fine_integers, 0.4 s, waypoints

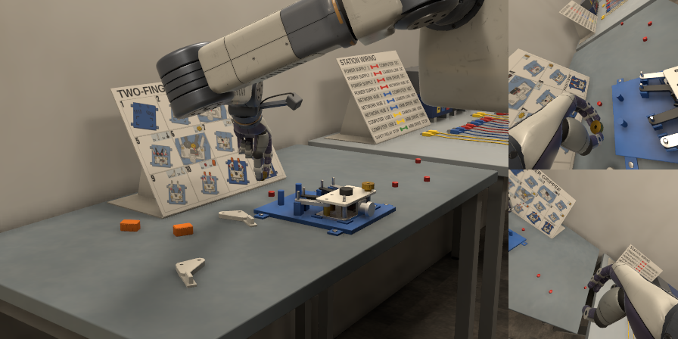R 340 -500 1130, 0 1 -100, 100 0 0, 33, tips 15 23 124, 24 71 125, 7 70 125, -10 40 66, -21 39 60. L 565 -3 881, 0 0 -100, -53 85 0, 18, tips 16 -29 124, 24 -63 125, 7 -62 125, -10 -42 56, -22 -42 51. Base. Camera -401 1024 1233, 67 -70 -24, -72 -69 -2
34005,-50026,112979,-22178,-22184,-74,3274,1470,2276,12421,2377,7055,12528,657,7046,12505,-981,4046,6587,-2147,3913,5983,56504,-285,88110,-8724,30140,-4,1821,1566,-2887,12407,2421,-6266,12520,658,-6150,12499,-1011,-4231,5620,-2183,-4167,5131,0,0,0

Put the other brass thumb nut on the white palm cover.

33980,-50019,113003,-22180,-22186,-69,3331,1485,2276,12426,2374,7051,12530,655,7041,12508,-986,4030,6550,-2081,3882,5926,47135,-1373,90447,-3634,31216,30,336,1667,-4387,12007,2221,-5565,12320,633,-5611,12297,-1016,-4292,5553,-2118,-4080,5202,-6,24,-2
